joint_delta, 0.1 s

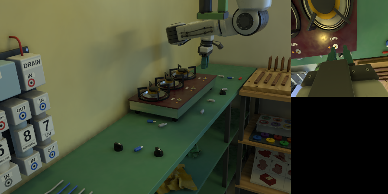R joints 7 77 91 84 -73 -88 -93, 665 -407 158, 7 0 -100, 3 -100 0, 25. Torso joints 488. Base. Camera 54 1236 658, 50 -79 -37, -86 -52 -6

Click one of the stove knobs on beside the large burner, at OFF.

R496495527555518524612500 B500500500
